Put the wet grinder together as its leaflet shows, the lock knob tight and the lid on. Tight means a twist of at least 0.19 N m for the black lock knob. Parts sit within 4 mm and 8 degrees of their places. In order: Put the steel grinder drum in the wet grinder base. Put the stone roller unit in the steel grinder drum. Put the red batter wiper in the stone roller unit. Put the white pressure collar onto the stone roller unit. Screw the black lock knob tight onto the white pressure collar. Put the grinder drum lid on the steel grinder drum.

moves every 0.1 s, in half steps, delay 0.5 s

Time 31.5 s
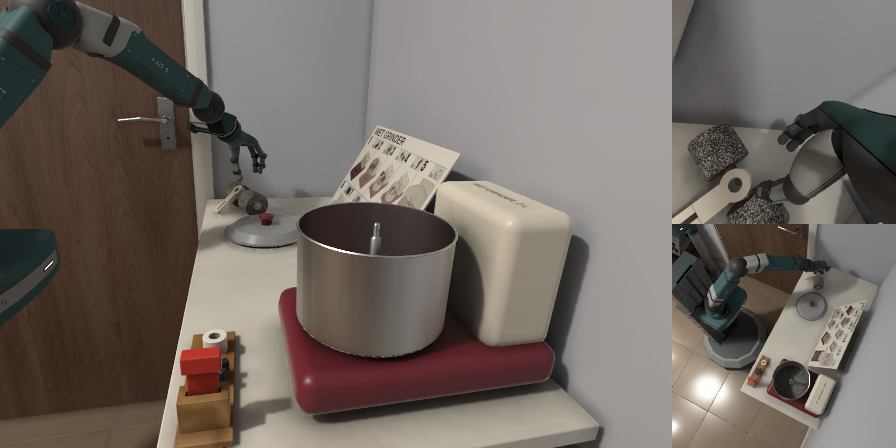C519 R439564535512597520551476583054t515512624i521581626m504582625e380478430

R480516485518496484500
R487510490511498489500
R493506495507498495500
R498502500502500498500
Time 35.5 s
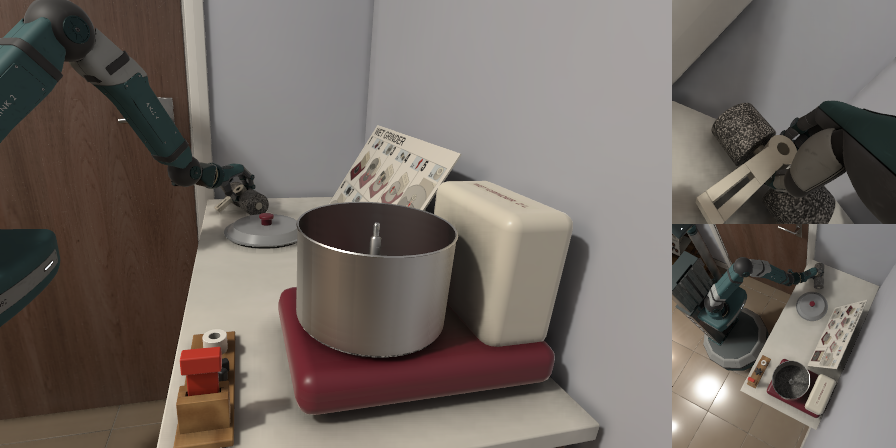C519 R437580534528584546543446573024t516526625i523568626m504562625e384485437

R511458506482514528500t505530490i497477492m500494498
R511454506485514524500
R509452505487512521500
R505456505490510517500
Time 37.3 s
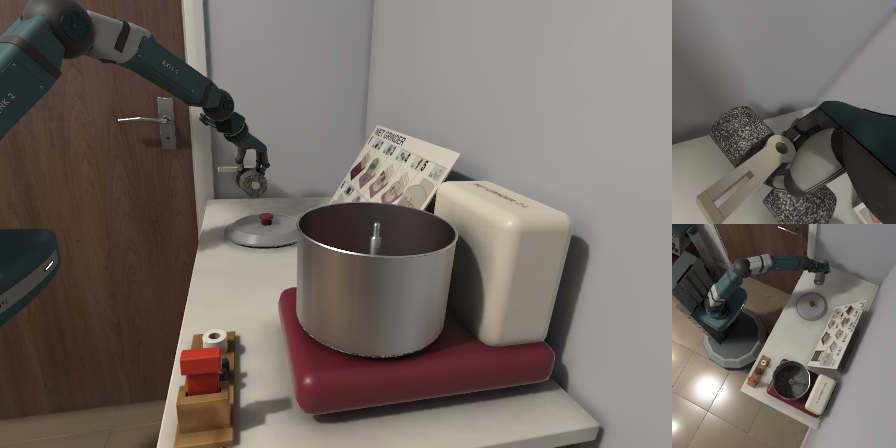C519 R441566537488598517573497569024t516526625i522568626m504562625e385484436

R510480467502506500500
R519472450502508500500
R524468439500510500500
R532464423500512500500
R538460412502516500500
R539456404502518500500
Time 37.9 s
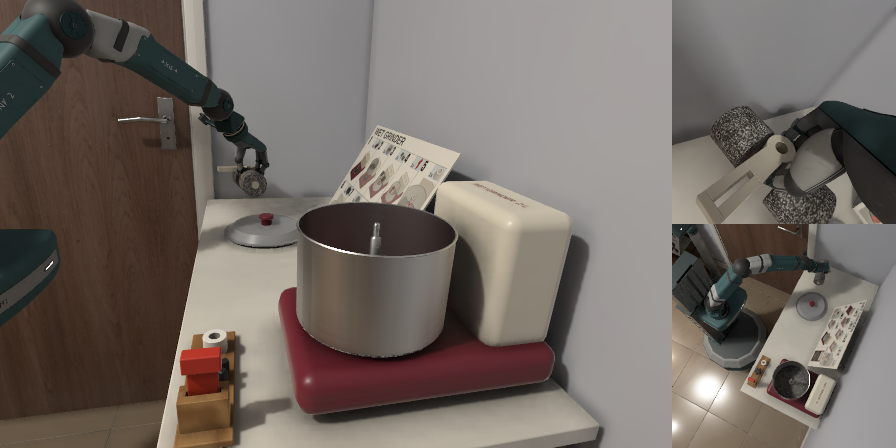C519 R442565535489598518574496568024t516526625i522568626m504562625e384482433

R539456402502518500500
R541456400502518500500
R543456401500520502500
R543456401500520502500
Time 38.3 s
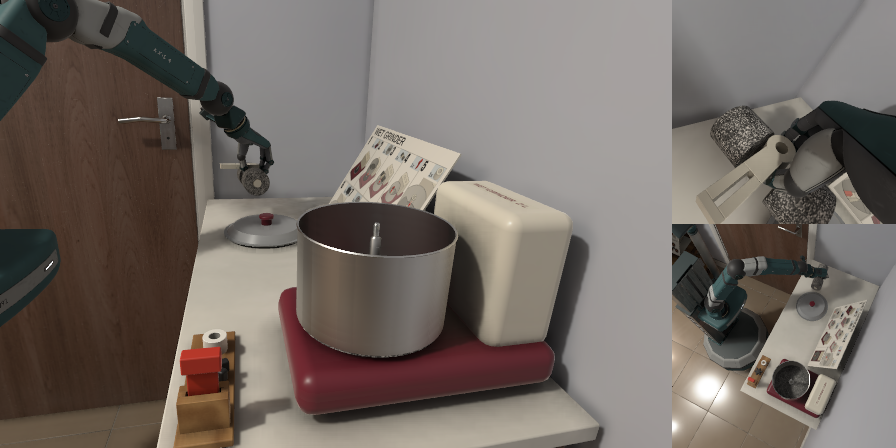C519 R448560521491598519579496561024t516526625i522568626m504562625e383476423

R543456401502520500500
R541456398502520500500
R541456400502520500500
R543456401502522500500
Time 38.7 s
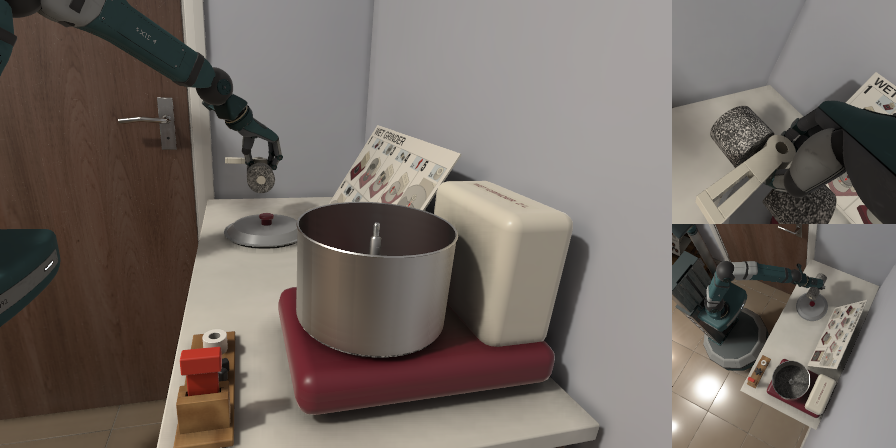C519 R457552500494597522587494549024t516526625i521568626m504562625e379469411

R543456399500522500500
R543456399500522500500
R543456401502522498500
R541456400502522498500
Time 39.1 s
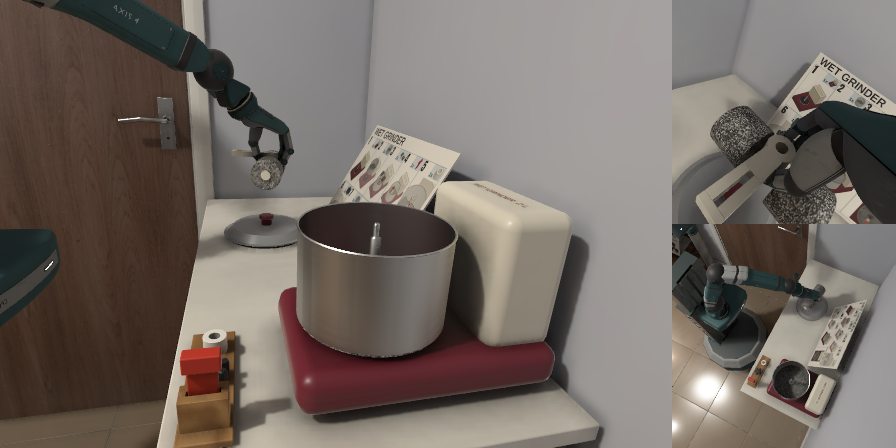C519 R466544479497597524593494535024t516526625i521568626m504562625e374466402

R541456398502524498500
R543454399502524500500
R543456399500522500500
R543460399500522498500
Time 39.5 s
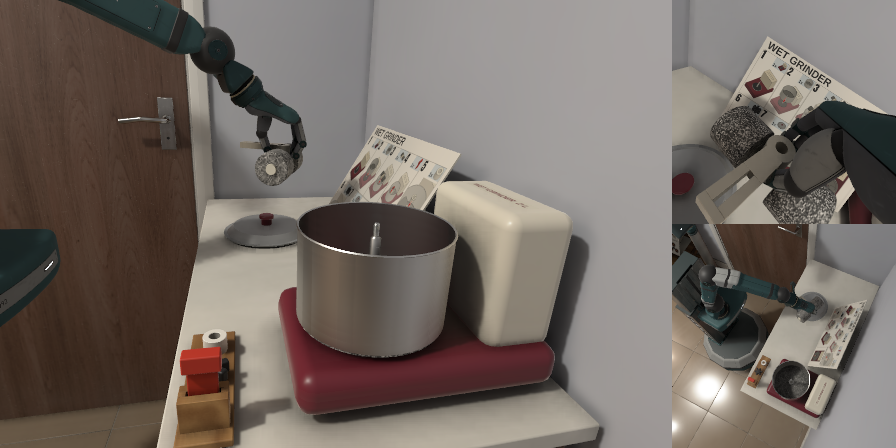C519 R475536458501597525598494519024t516526625i521568626m504562625e371464396

R544464397500522498500
R544470395500522500500
R544478395500524500500
R544488395500522498500
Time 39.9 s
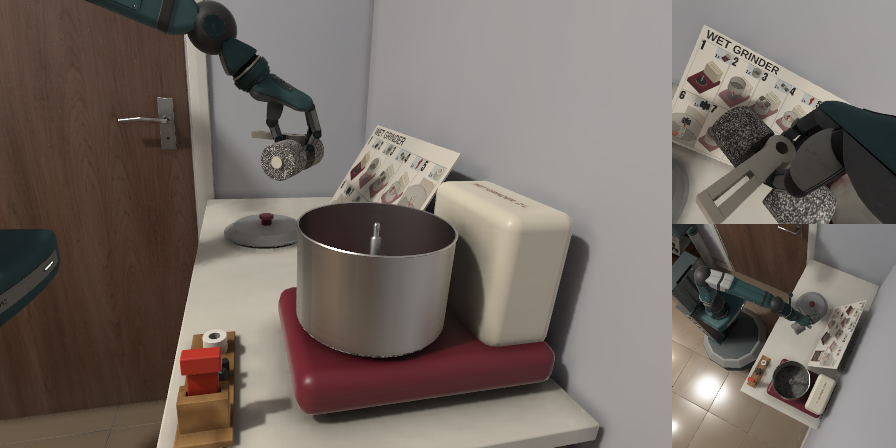C519 R484528438506596526600493502024t516526625i521568626m504562625e369464392

R544494395500522498500
R546498395500522500500
R546498395500520500500
R541500400500518498500
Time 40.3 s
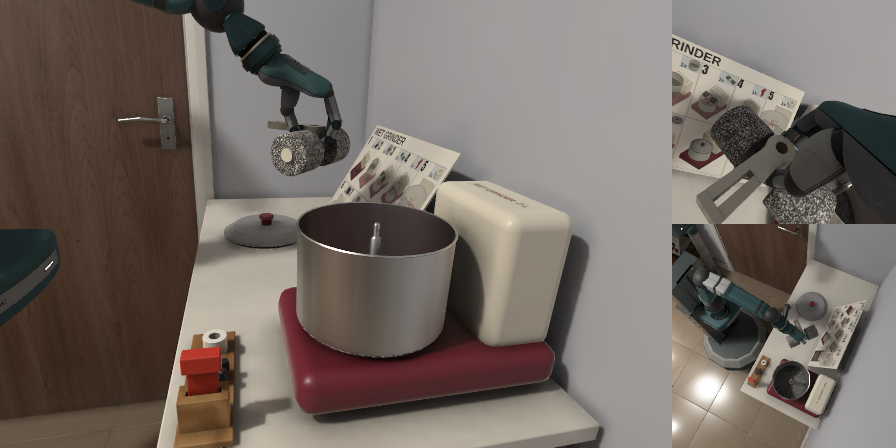C519 R493522416511596524599493485024t516526625i521568626m504562625e372464390

R536502408500516498500t503529489i499475491
R530504423500514500500
R526506439500510500500
R518506456500506498500
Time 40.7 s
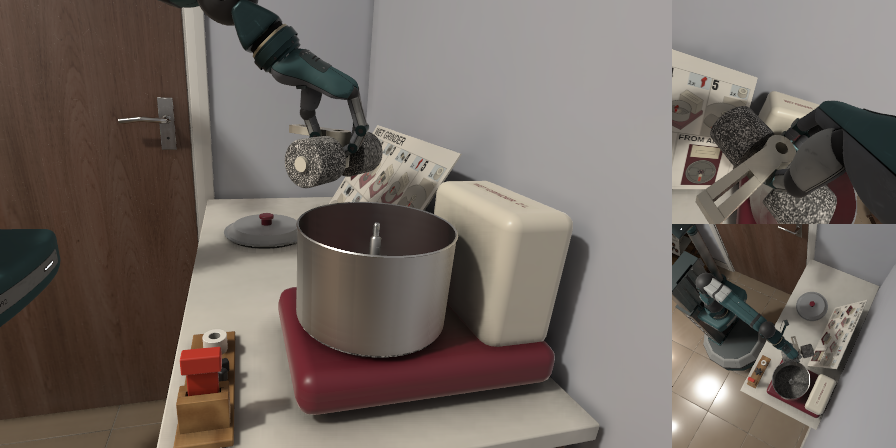C519 R503523394515596523595493470024t516526625i521568626m504562625e380466387

R510502471500504498500
R502498484
Rt506529490
hold
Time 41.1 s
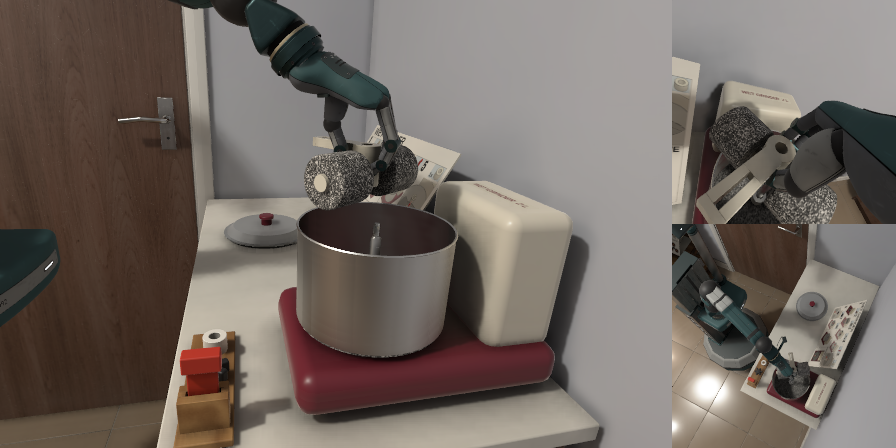C519 R511525376517596521591493459023t515526624i523567626m504562625e387469383

hold
hold
hold
R499492504
